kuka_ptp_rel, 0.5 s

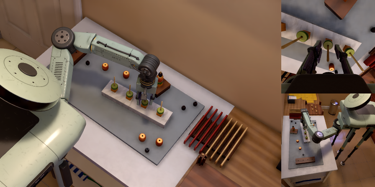R joints -41 108 80 118 -110 -90 -104, 611 -147 95, 0 0 -100, 44 -90 0, 40. Torso joints 591. Base. Camera -278 -679 1649, 48 30 -82, 60 -80 6

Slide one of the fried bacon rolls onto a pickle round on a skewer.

PTP_REL {A1 6.91, A2 -0.92, A3 -1.17, A4 9.02, A5 0.18, A6 1.74, A7 -15.70}
GRIP(45.4)
SET_torso({t1 1.2})
